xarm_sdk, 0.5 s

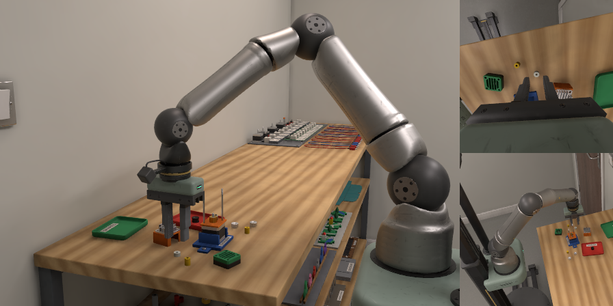R 502 147 50, 0 0 -100, 100 -10 0, 28. Camera 59 998 414, 35 -92 -20, -93 -36 0
arm.set_servo_cartesian([501.8, 147.4, 50.1, -179.8, 0.0, 84.4])
arm.set_gripper_position(214)

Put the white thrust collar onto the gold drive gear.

arm.set_servo_cartesian([502.0, 147.5, 36.9, -180.1, -0.1, 84.4])
